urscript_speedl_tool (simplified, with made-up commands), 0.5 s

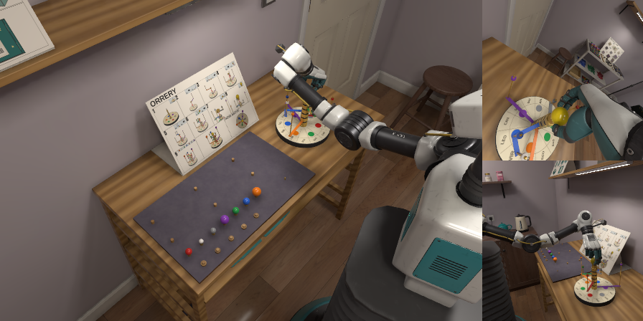R 257 906 1164, 0 100 0, 80 0 60, 34, tips 15 21 125, 24 70 125, 7 70 125, -10 43 56, -22 42 51. Base. Camera 1902, 0 75 67, 100 0 0

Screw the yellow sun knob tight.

speedl(in_tool([-0.001, 0.000, 0.000, 0.00, 0.00, -0.19]), a=5)
rq_move(139)
set_thumb([-0.002, -0.028, 0.004])
set_index([0.002, 0.018, 0.002])
set_middle([0.000, 0.018, 0.003])
set_ring([0.000, 0.000, 0.000])
set_little([0.000, 0.000, 0.000])
set_base([0.000, 0.000, 0.000])
